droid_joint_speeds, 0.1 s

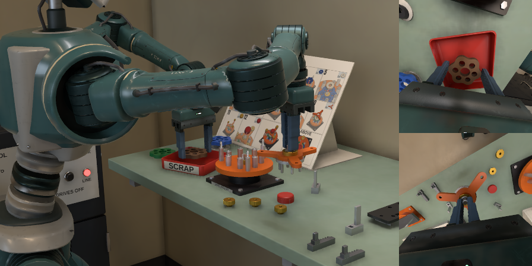R joints 101 51 -92 107 -82 94 -125, 443 -223 174, 1 0 -100, -1 100 0, 11. L joints 105 52 -120 116 -91 70 -14, 401 226 44, 1 0 -100, -97 -24 -1, 74. Torso joints 390. Base. Camera -191 -1375 554, 34 90 -26, 93 -36 -4

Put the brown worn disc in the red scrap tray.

[0.00, 0.00, 0.00, 0.00, 0.00, 0.00, 0.00, 1.00, -0.14, -0.04, -0.05, -0.04, -0.13, -0.12, 0.05, 0.42, 0.000, 0.000, 0.000, 0.00]
